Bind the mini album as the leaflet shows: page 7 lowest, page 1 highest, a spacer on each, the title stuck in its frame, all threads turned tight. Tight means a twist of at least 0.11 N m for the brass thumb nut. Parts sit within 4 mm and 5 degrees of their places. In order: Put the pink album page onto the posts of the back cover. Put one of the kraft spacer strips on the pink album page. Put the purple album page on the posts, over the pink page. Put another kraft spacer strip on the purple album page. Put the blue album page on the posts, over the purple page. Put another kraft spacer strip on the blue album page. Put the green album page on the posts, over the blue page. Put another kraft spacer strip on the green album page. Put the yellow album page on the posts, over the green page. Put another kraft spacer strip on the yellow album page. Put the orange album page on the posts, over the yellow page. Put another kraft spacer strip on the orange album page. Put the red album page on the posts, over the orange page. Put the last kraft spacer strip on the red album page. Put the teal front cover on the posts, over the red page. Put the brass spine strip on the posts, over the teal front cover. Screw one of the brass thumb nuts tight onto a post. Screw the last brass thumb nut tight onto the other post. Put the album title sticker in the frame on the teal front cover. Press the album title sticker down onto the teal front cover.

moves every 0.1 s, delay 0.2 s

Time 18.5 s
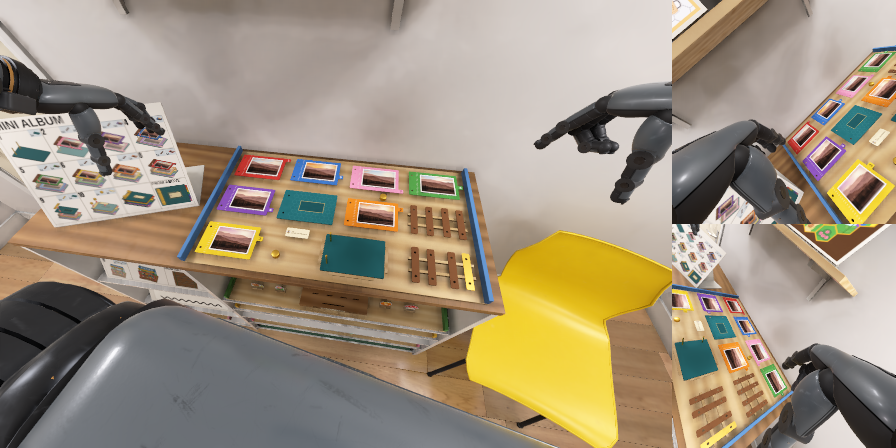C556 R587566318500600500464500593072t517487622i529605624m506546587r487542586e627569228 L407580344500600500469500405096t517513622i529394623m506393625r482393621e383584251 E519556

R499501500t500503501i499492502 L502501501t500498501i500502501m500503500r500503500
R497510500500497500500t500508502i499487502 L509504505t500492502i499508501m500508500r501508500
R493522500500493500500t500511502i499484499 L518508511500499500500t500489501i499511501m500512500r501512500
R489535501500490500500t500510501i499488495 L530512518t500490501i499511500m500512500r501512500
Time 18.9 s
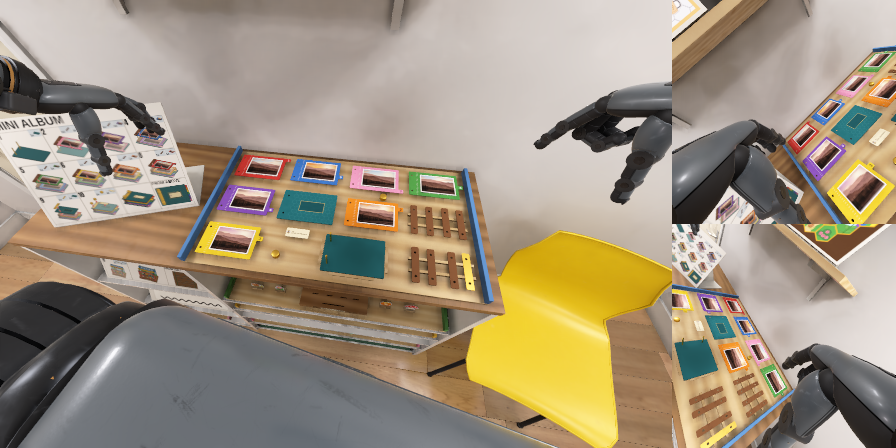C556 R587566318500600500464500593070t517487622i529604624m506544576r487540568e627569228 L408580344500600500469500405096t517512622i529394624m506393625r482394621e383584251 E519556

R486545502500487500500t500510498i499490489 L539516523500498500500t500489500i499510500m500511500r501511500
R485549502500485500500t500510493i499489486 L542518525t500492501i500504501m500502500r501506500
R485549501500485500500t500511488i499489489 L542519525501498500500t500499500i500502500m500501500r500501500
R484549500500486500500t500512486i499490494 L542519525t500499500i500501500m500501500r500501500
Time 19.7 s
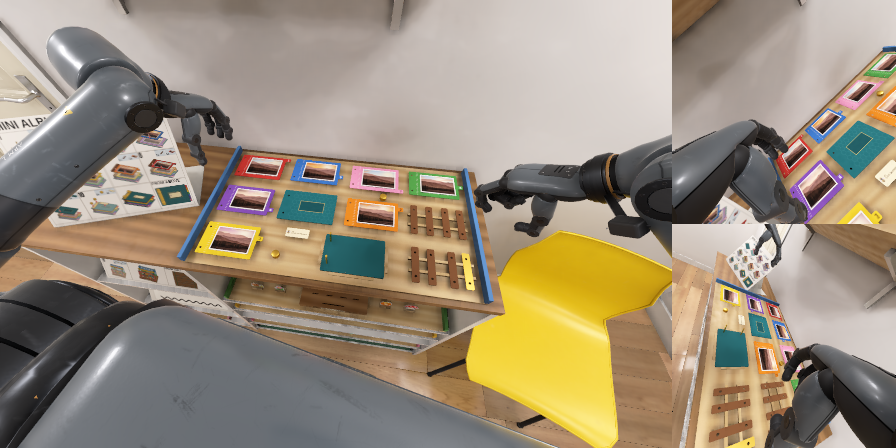C556 R576602319500600500432500574026t517515610i526572609m506544575r487540567e622584224 L438593362500600499473499404067t517495624i527412625m506410625r484411621e381574269 E519556

R485549501500486500500t500503500i500499501m500501500r500500499 L545522514501498499500t500502500
R485549500500485500500t500504499i500500501m500500501 L544522514501498499500
R485549500500485500500t500504499i500498500m500499500 L545522515501498499500
R488550501500486500500t500501500i500501500m500500501r500500501 L546521517
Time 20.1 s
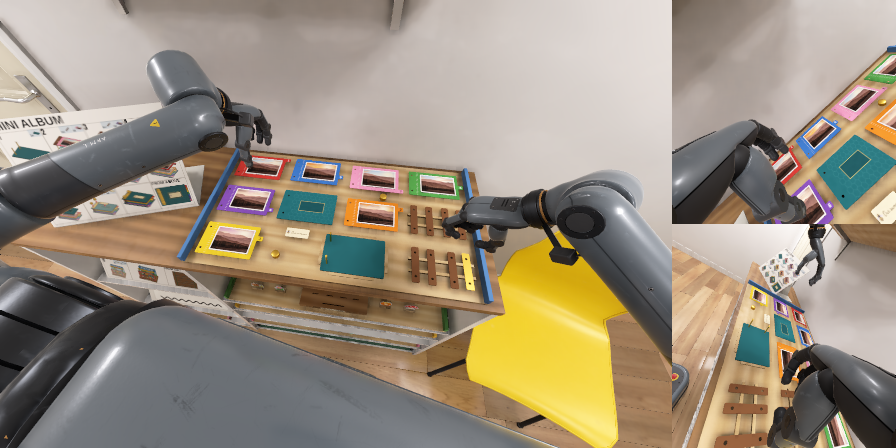C556 R569624319500600499418500557017t517522608i526566608m506544574r487540566e618591225 L457603369499600499476499403065t517494624i527412625m506412625r484411621e384567285 E519556

R493548501501486500500 L546521518501499499500
R497539500501489500500 L546521519501498499500
R499529499500493500500t500499500 L546520519
R500518499500496500500 L546519519501498500500
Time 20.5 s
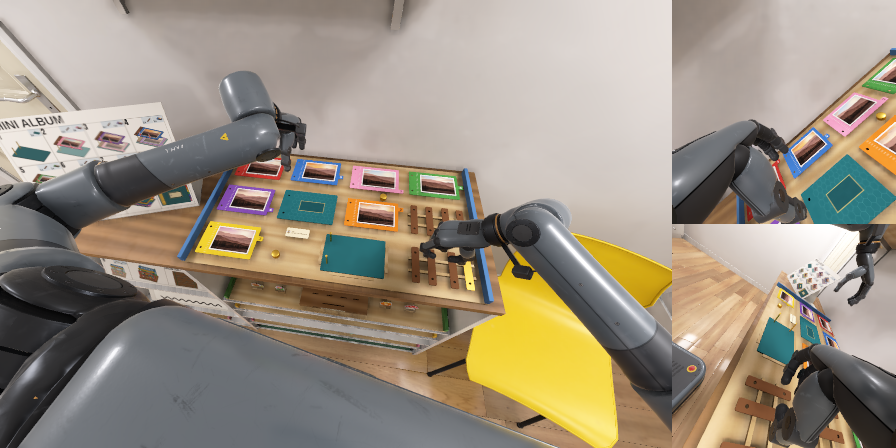C556 R564645319500600499407500537015t517524608i526568609m506544575r487540567e614597229 L476613376499600499478499402067t517495624i527412625m506412625r484411621e397577301 E519556

R500510500 L545519520
R500505500 L545520520501498499500
L545520520
L545520520501498500500
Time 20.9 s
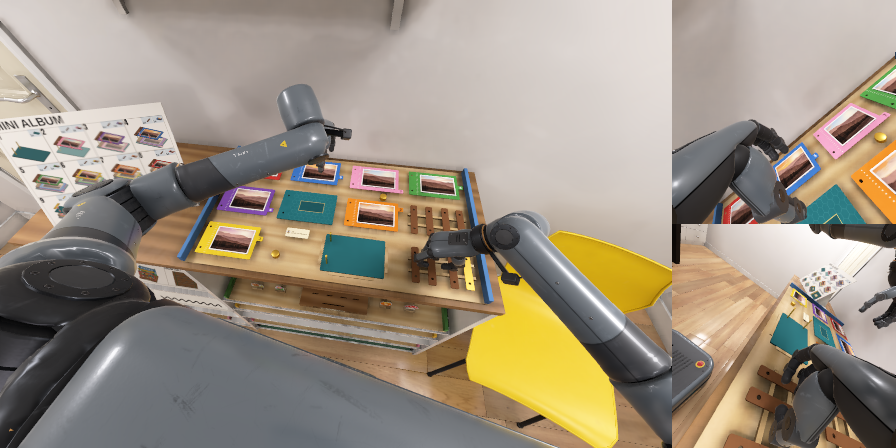C556 R563654319500600500405500530016t517524608i526569609m506544575r487540567e612600230 L495621385499600499481499402067t517495624i527412625m506412625r484411621e415586312 E519556

L545520520
L545520520501499499500
L544521520501498499500
R500500500 L541526518
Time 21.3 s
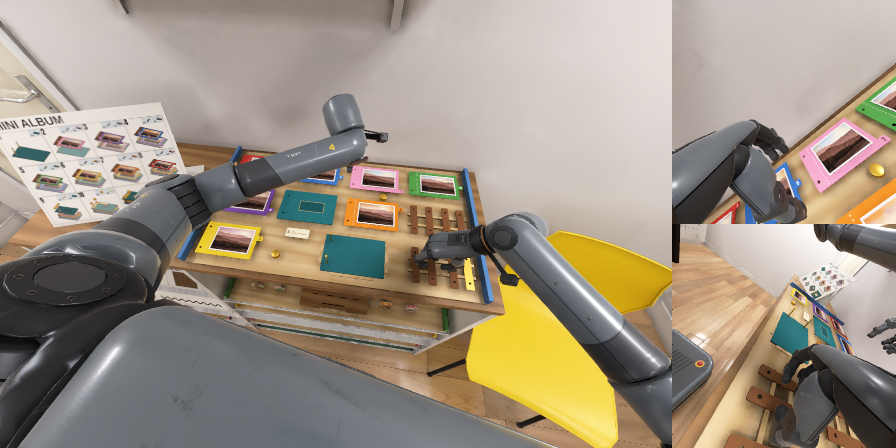C556 R563655319500600500405500531016t517524608i526569609m506544575r487540567e612600230 L515630394499600500484499401067t517495624i527412625m506412625r484411621e435590319 E519556

L536530516501498500500
L523530510
L511526504501499499500
L503518501
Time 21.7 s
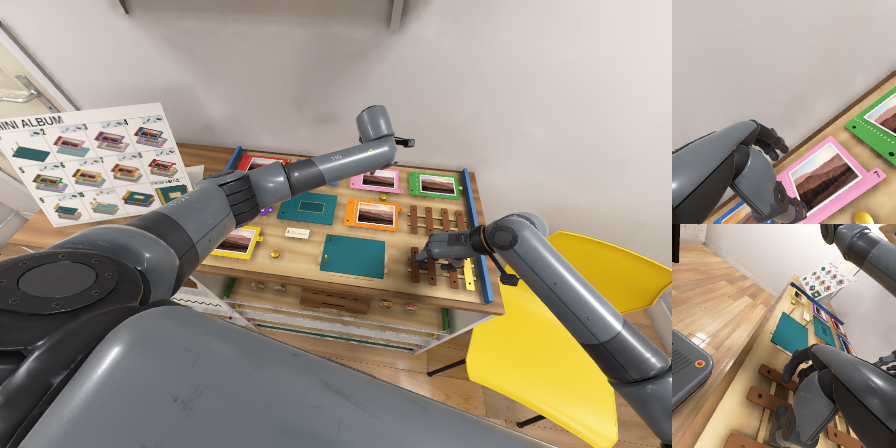C556 R563655319500600500405500531016t517524608i526569609m506544575r487540567e612600230 L532642402499600500486499401067t517495624i527412625m506412625r484411621e457590321 E519556

L500510500
L500505500
hold
hold
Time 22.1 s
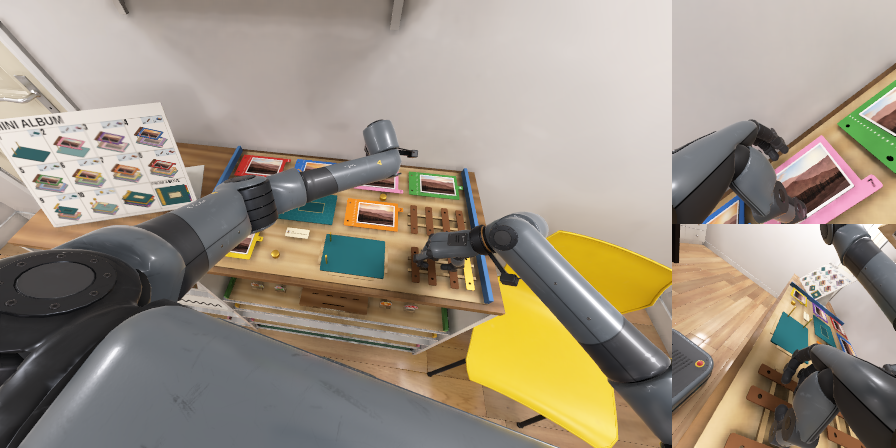C556 R563655319500600500405500531016t517524608i526569609m506544575r487540567e612600230 L535650403499600500487500401067t517495624i527412625m506412625r484411621e463591320 E519556

hold
L499500500
Le499498502
hold
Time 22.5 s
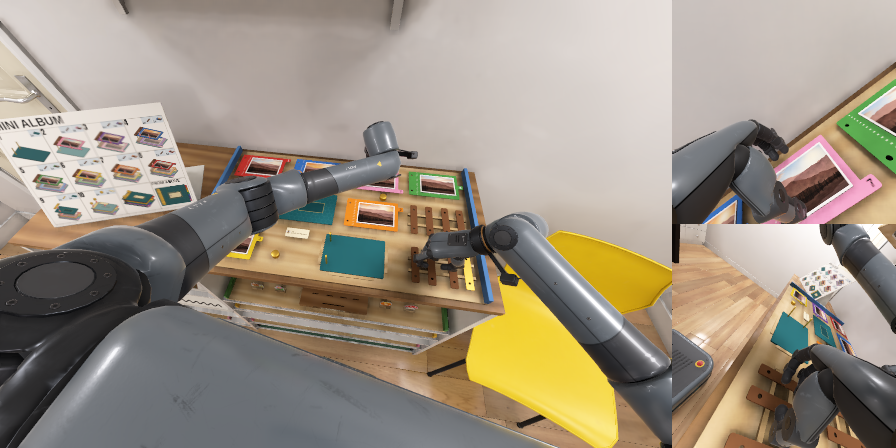C556 R563655319500600500405500531016t517524608i526569609m506544575r487540567e611600230 L535650403499600501487500401067t517495624i527412625m506412625r484411621e463591320 E519556

hold
hold
hold
L501506499
L501512499499500500500
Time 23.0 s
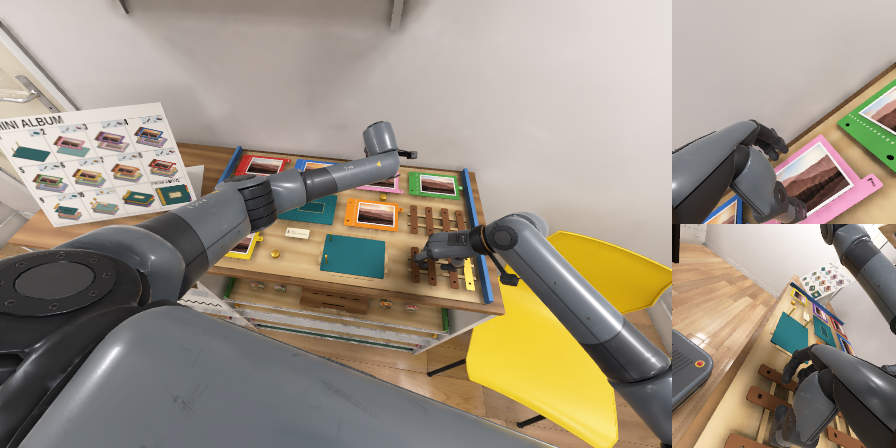C556 R563655319500600500405500531016t517524608i526569609m506544575r487540567e612600230 L535650403499600501487500401067t517495624i527412625m506412625r484411621e462591320 E519556

L501514499
L501512499
L501510499
L501506499
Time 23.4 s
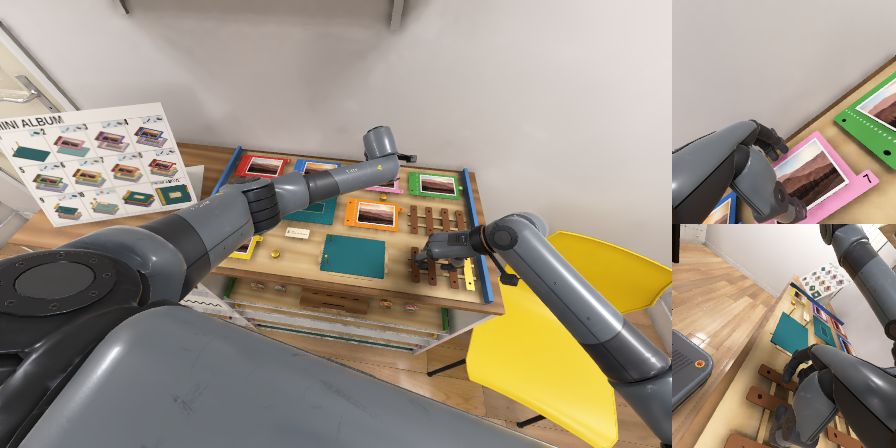C556 R563655319500600500405500531016t517524608i526569609m506544575r487540567e612600230 L535654403499600500487499401067t517495624i527412625m506412625r484411621e464592319 E519556

hold
hold
Li500500499
hold
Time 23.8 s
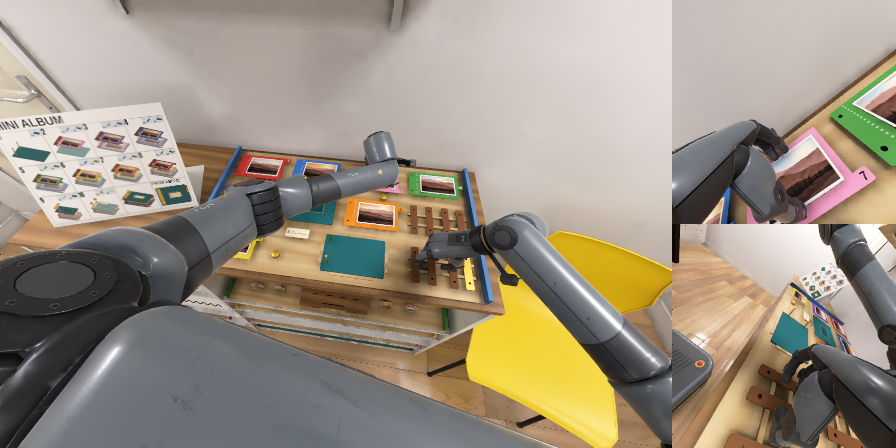C556 R563655319500600500405500531016t517524608i526569609m506544575r487540567e612600230 L536657402499600500487500401067t517495624i527412625m506412625r484411621e466592319 E519556

Lt500497500i500501500m500503500r500503500
Lt500495500i499506500m500505500r500505500
hold
Lt500495500m500505500r500505500
Lt500496500i500504500m500505500r500505500
Lt500496500m500499500
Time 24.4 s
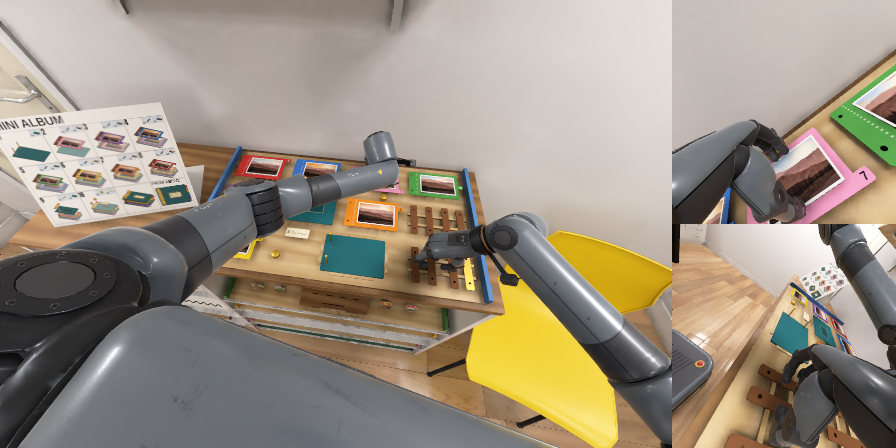C556 R563655319500600500405500531016t517524608i526569609m506544575r487540567e612600230 L536657402499600500487500401060t517492624i527416625m506415625r484415621e465592319 E519556

Lt500497500m500501500r500504500
Lt500492500i500504500m500502500
Lt501487499i499507499m500504499
Lt501486499
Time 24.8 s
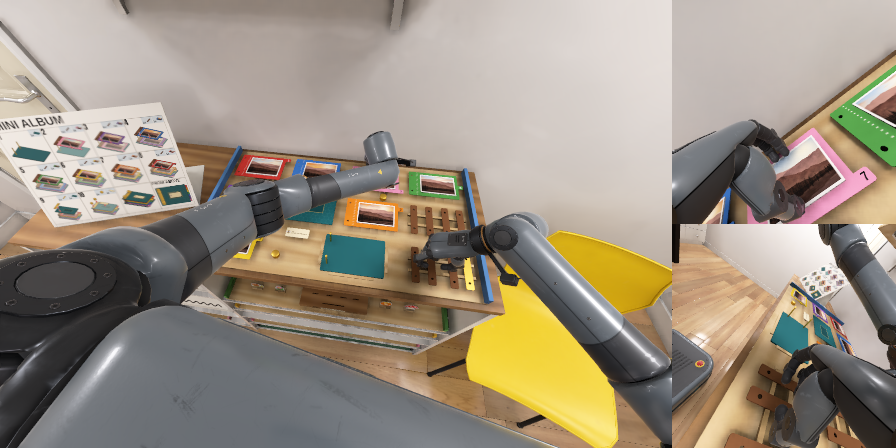C556 R563655319500600500405500531016t517524608i526569609m506544575r487540567e612600230 L536657402499600500487500401058t517491624i527418625m506415625r484420621e465592319 E519556

hold
Li499508500
Lm500505500
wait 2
L499499500
L499494500
L500485501
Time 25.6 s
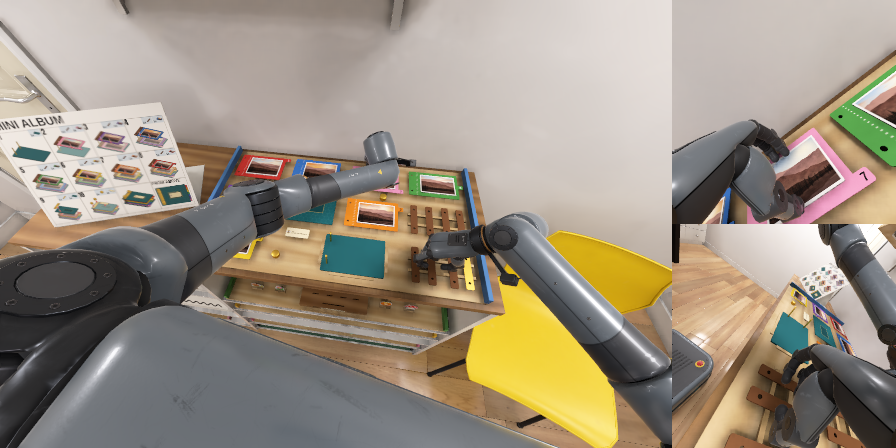C556 R563655319500600500405500531016t517524608i526569609m506544575r487540567e612600231 L536657402499600500487500401058t516490624i527418625m506414625r485422621e465592319 E519556

L500476499
L498467491
L494463481e473497505
L491473469e467503500
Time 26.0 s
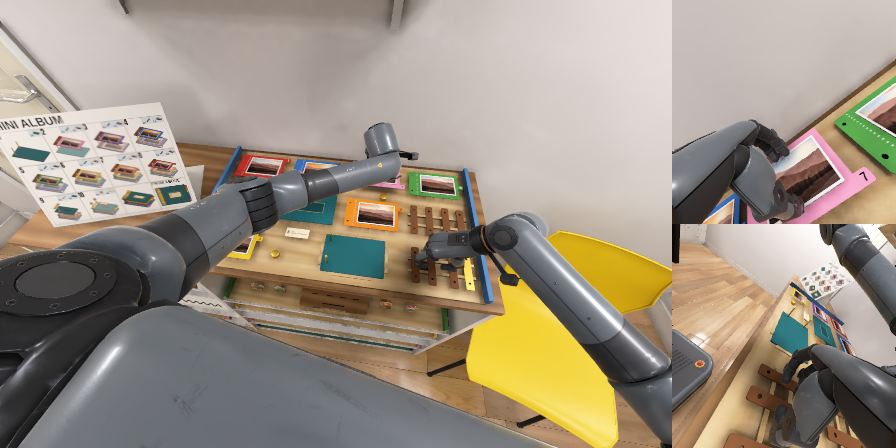C556 R563655319500600500405500531016t517524608i526569609m506544575r487540567e611600230 L535649402499600500487500401057t516490624i527418625m506414625r485422621e463591319 E519556

L488487458e466511494
L486496452e467515489
L486499452e470514487
L486501452e473513485
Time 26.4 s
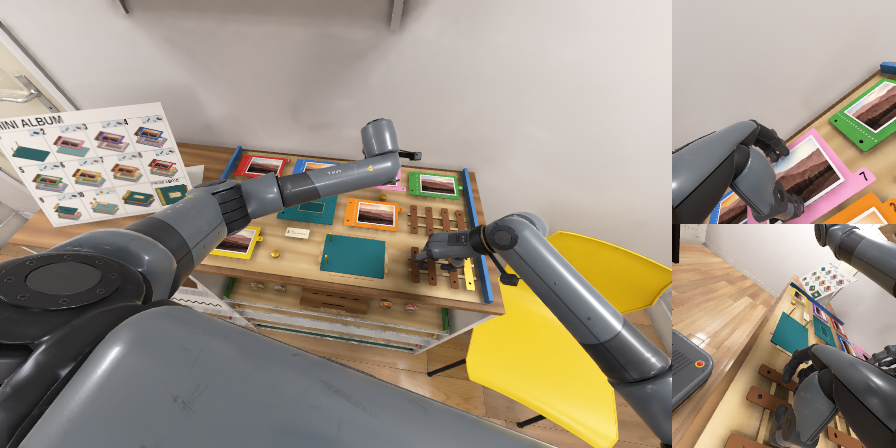C556 R563655319500600500405500531016t517524608i526569609m506544575r487540567e612600230 L531639387500600500487500401057t516490624i527418625m506414625r485422621e450593319 E519556

L486501452e475512484
L486501451e477511484
L486501451e479510484
L486501452e480509484
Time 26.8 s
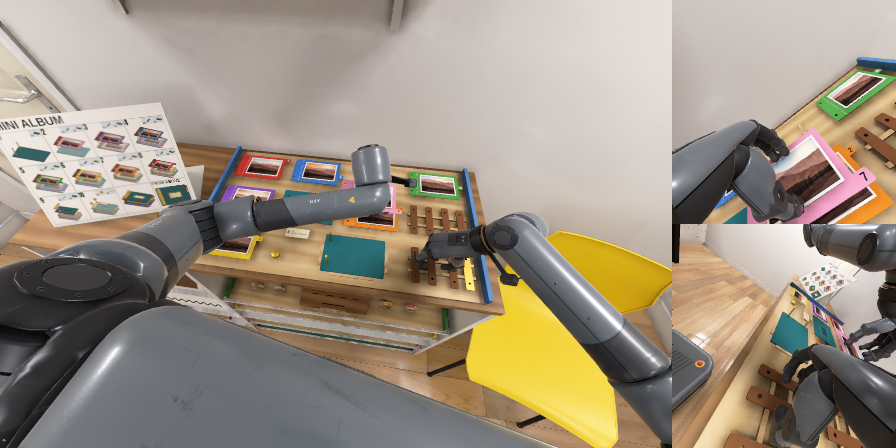C556 R563655319500600500405500531016t517524608i526569609m506544575r487540567e612600230 L525639367500600500487500401057t516490624i527418625m506414625r485422621e437599313 E519556

L487501452e482509483
L487502452e483509483
L487502453e484508483
L489505462e488506485
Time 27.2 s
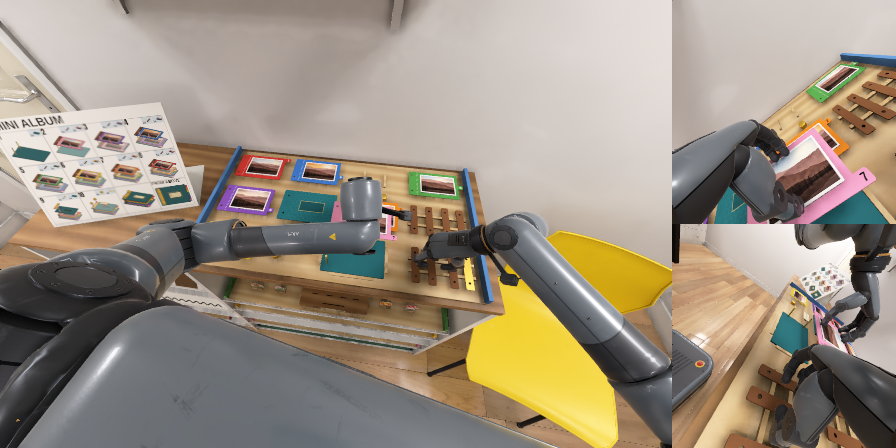C556 R563655319500600500405500531016t517524608i526569609m506544575r487540567e612600230 L519639346500600500487500401057t516490624i527418625m506414625r485422621e428603306 E519556

L493508474
L496509487
L499508495
L500505499499500500500
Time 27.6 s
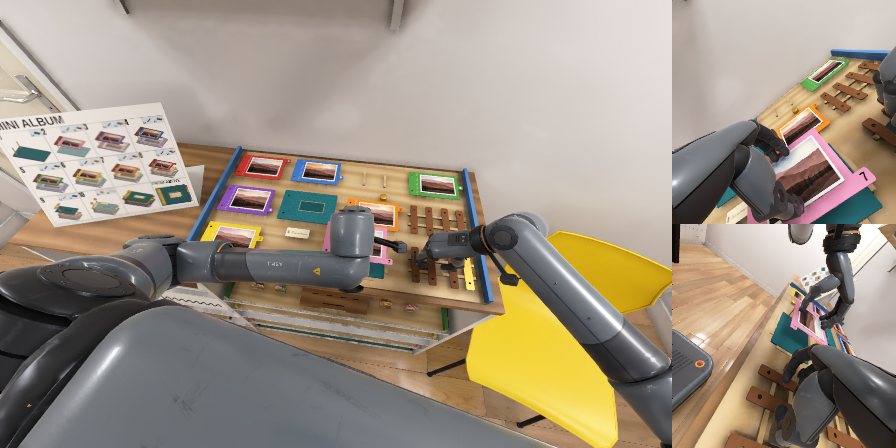C556 R563655319500600500405500531016t517524608i526569609m506544575r487540567e612600231 L515642332500600500487500401057t516490624i527418625m506414625r485422621e422606299 E519556

hold
hold
hold
hold
R500509500 L501504500
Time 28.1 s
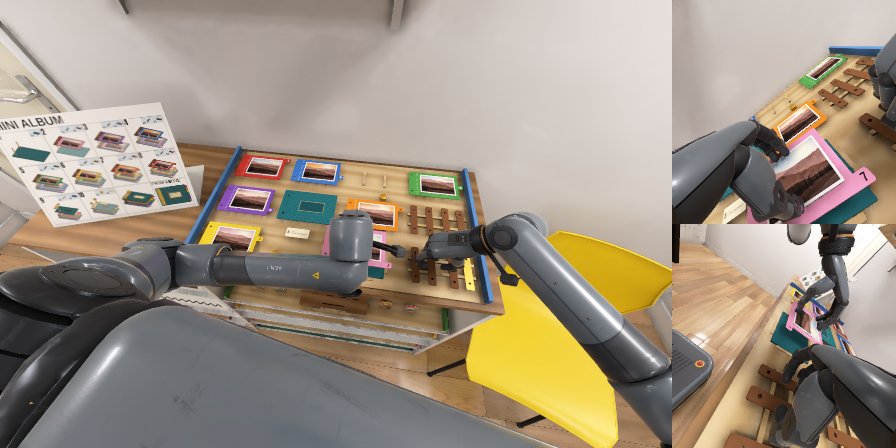C556 R563655319500600500405500531016t517524608i526569609m506544575r487540567e612600230 L515643331500600499487499401057t516490624i527418625m506414625r485422621e422607298 E519556

R501518500500500501500 L501507500
R501517499 L500507500
R500509500 L500506500501500500500
R500503500 L500506499
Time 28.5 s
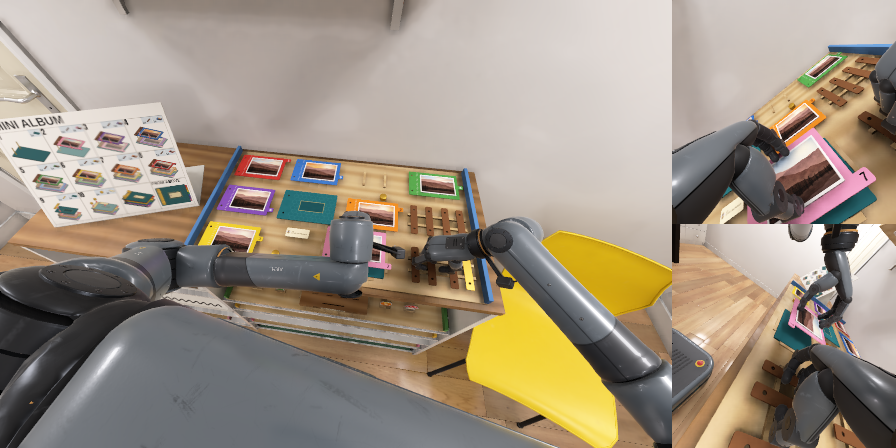C556 R564660319499600499405499531016t517524608i526569609m506544575r487540567e611601230 L515645331500600499487499401057t516490624i527418625m506414625r485422621e422607298 E519556

R500501500 L500506499
L500508500
L500509500
L500509500
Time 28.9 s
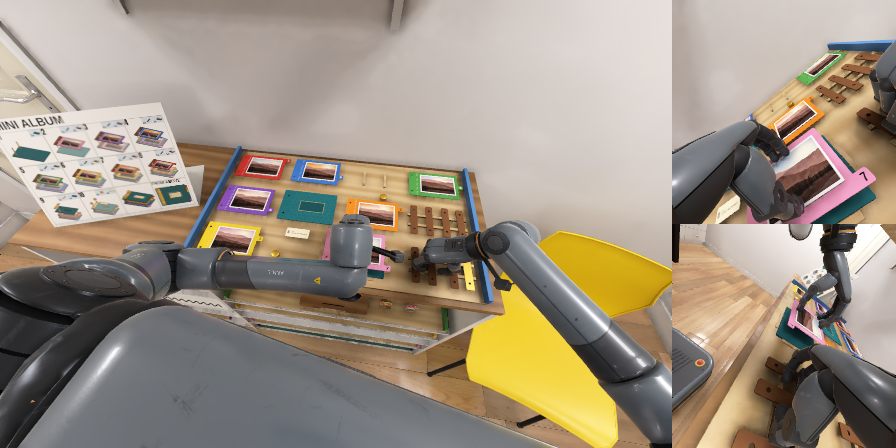C556 R564661319499600500405499531016t517524608i526569609m506544575r487540567e610602230 L515648331500600500487500401057t516490624i527418625m506414625r485422621e422607297 E519556

Ri500501500 L500509500
L500510500
L500510500
L500510499e500500501
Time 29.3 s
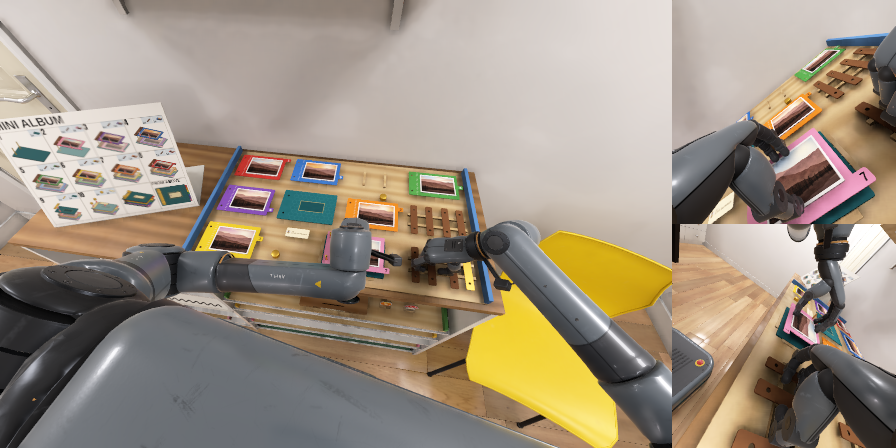C556 R564661319499600500405499531016t517524608i526569609m506544575r487540567e610602230 L515652331500600500487500401057t516490624i527418625m506414625r485422621e422608296 E519556

L499509499
L499506501
Ri500500501 L500504500
hold
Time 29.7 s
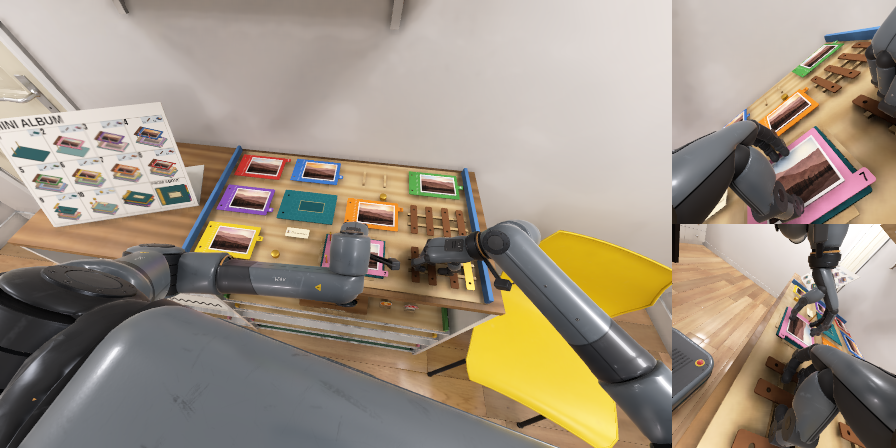C556 R564661319499600500405499531017t517524608i526569609m506544575r487540567e610602230 L515656331499600500487500401057t516490624i527418625m506414625r485422621e421608296 E519556

L500501500
hold
hold
Rt500503500i500497500 Lt501487499
Rt500505500i500495500 Lt501491500i500504500m500503500r500498500
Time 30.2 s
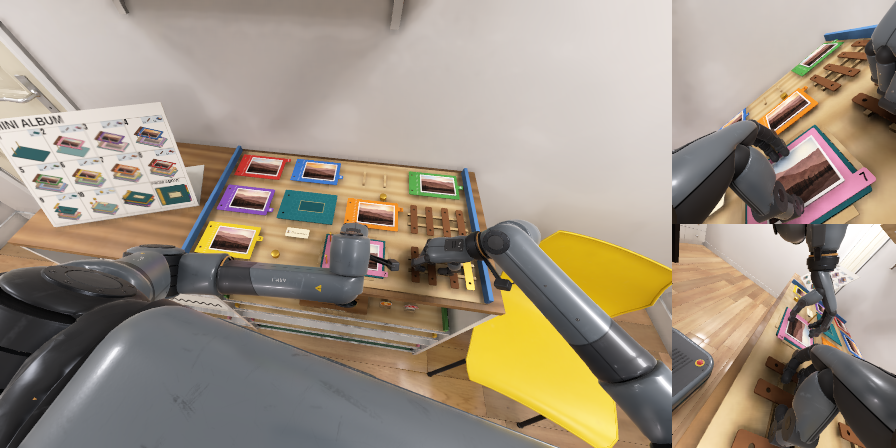C556 R564661319499600500405499531016t517524608i526569609m506544575r487540567e610602230 L515657331500600500487500401057t516490624i527418625m506414625r485422621e421608296 E519556

Ri500495500 Lt501499500i500498500m500499500r499493500
Ri500495500 Lt501504500i501494500m500497500r499490500
Ri500495500 Lt501506500i501494500
Rt500501500i500495500
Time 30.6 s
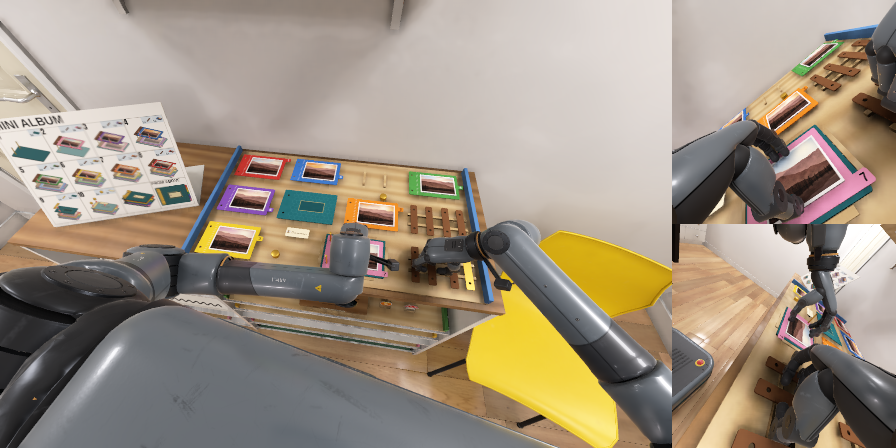C556 R564661319499600500405499531011t517527608i526565609m506544575r487540567e610602230 L515657331500600500487500401058t516490624i527417625m506414625r484419621e421608296 E519556

Rt500502500i500494500 Lt500503500
Rt500503500i500494500
Rt500500499i500499499
Rt501503498i500496497m500500498r500500498
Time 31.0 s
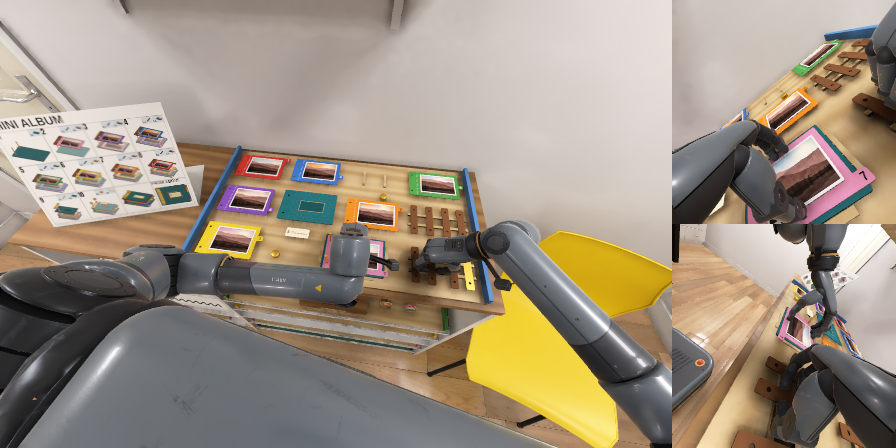C556 R564661319499600500405499531006t517529608i525560610m506544575r487540567e610602230 L515657331500600500487500401067t517495624i527412625m506412625r484412621e421608296 E519556

Ri500497497m500500497r500500497
Rt501506498i500495497
Rm500500497r500500497
Rt501506498i500493497m500500497r500500497
